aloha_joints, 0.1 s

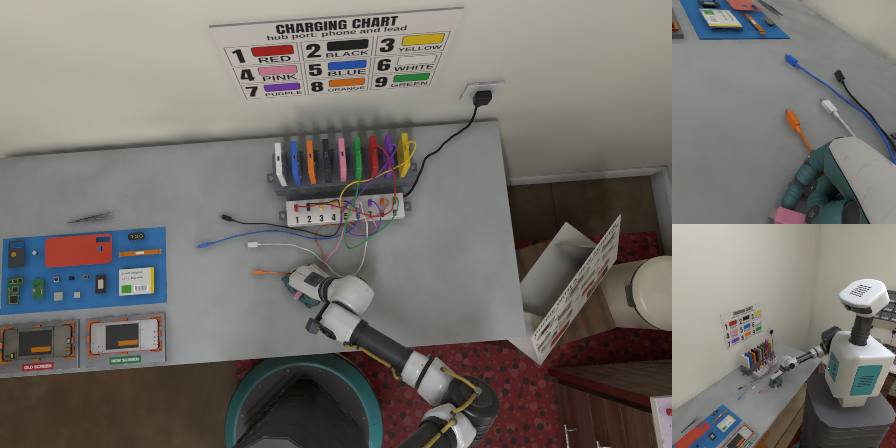R joints -31 46 111 57 -35 10, 307 -330 817, -4 37 -93, 100 6 -2, 6, tips 17 32 106, 18 61 108, 6 45 62, -10 43 56, -22 42 51. Torso joints 430. Base. Camera 206 -383 2091, 13 -11 -99, -69 -72 -1
[-0.536, 0.811, 1.937, 0.994, -0.616, 0.168, 0.06, 0.017, 0.032, 0.106, 0.018, 0.061, 0.108, 0.006, 0.045, 0.062, -0.010, 0.043, 0.056, -0.022, 0.042, 0.051, 0.430, 0.000, 0.000, 0.000]

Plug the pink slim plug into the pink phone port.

[-0.532, 0.860, 1.905, 1.126, -0.589, 0.096, 0.08, 0.016, 0.033, 0.106, 0.017, 0.064, 0.110, 0.006, 0.045, 0.062, -0.010, 0.042, 0.057, -0.022, 0.042, 0.050, 0.430, 0.000, 0.000, 0.000]
